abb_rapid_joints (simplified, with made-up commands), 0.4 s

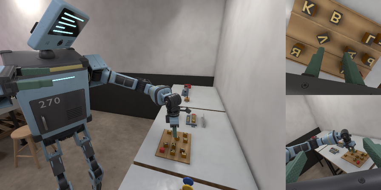R joints 72 38 -23 121 -75 56 -5, 413 -72 492, 14 99 -8, 98 -15 -13, 110. L joints 69 51 -52 76 -118 88 55, 545 448 77, 8 6 -99, 62 -78 1, 36. Torso joints 483. Base. Camera 918 -134 578, -69 63 -36, 68 73 -3
T_ROB_R: MoveAbsJ [71.5,37.9,-23.4,121.4,-74.7,55.8,-5.4], v10, fine, tool0;
T_ROB_R: g_MoveTo 110.0;
T_ROB_L: MoveAbsJ [69.3,51.4,-52.0,75.8,-117.6,88.4,54.9], v10, fine, tool0;
T_ROB_L: g_MoveTo 36.2;
Set_torso [482.6];
Set_base [0.0,0.0,0.0];

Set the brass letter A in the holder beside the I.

T_ROB_L: MoveAbsJ [73.5,43.8,-54.3,65.7,-115.6,90.2,40.4], v150, fine, tool0;
Set_base [-0.1,0.0,0.0];
